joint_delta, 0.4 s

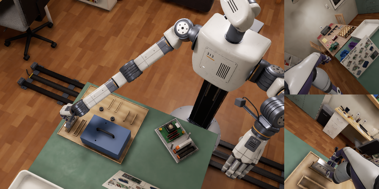R joints 51 24 -15 27 -9 -64 73, 663 -546 78, 0 -1 -100, 24 -97 1, 13, tips 15 31 124, 24 60 125, 6 58 126, -10 40 66, -21 39 59. L joints 109 54 -66 104 82 -102 47, 522 259 602, 0 0 -100, -100 0 0, 96, tips 15 12 123, 21 -106 124, 4 -106 125, -13 -107 122, -28 -104 102. Torso joints 783. Base. Camera 954 171 1487, -42 -30 -86, -62 79 3

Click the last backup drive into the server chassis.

R482512508567509453485487t504535485i497482493m499486492r500500495l501500497 L500501500501501500500500 B500500500
